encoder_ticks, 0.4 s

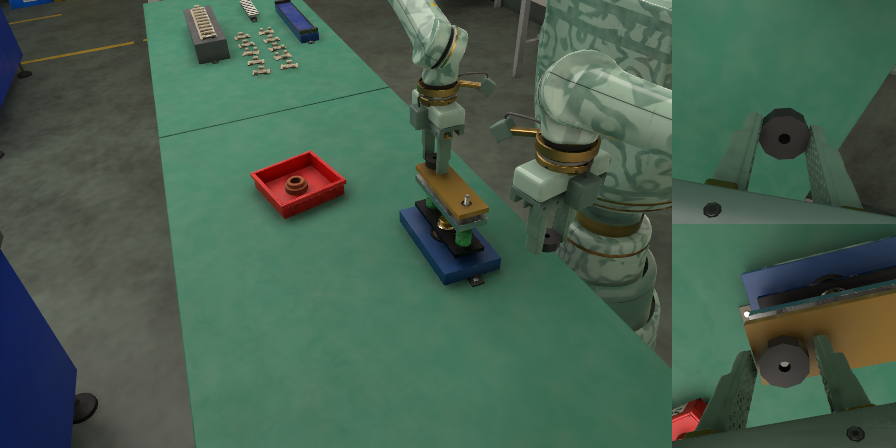R joints 110 22 -119 118 -110 74 -107, 370 -75 155, 0 1 -100, 2 100 1, 45. L joints 84 59 -79 129 -133 116 131, 370 237 209, 0 0 -100, -98 -17 0, 35. Torso joints 354. Base. Camera 774 669 687, -21 -75 -62, -94 33 -8
3301,2298,694,3395,794,2890,836,45,2999,2721,1149,3516,530,3365,3533,35,354,0,0,2048

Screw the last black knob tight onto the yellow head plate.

3318,2292,676,3397,811,2865,631,45,2999,2721,1149,3516,530,3365,3533,0,354,0,0,2048
